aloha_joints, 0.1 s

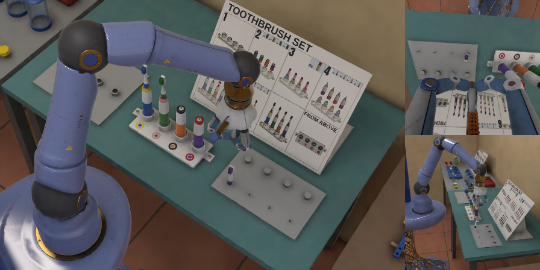R joints -15 21 -51 107 18 60 -106, 431 -188 1018, 1 0 -100, 45 89 0, 7, tips 0 -12 132, 9 6 132, -10 5 132. Torso joints 530. Base. Camera -285 -560 2186, 48 31 -82, 58 -81 4
[-0.262, 0.363, -0.887, 1.867, 0.322, 1.055, -1.853, 0.05, 0.000, -0.012, 0.132, 0.009, 0.006, 0.132, -0.010, 0.005, 0.132, 0.530, 0.000, 0.000, 0.000]

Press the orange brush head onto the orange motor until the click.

[-0.403, 0.292, -0.876, 1.901, 0.258, 1.067, -1.696, 0.04, 0.000, 0.005, 0.118, -0.012, -0.007, 0.110, 0.012, -0.008, 0.110, 0.530, 0.000, 0.000, 0.000]
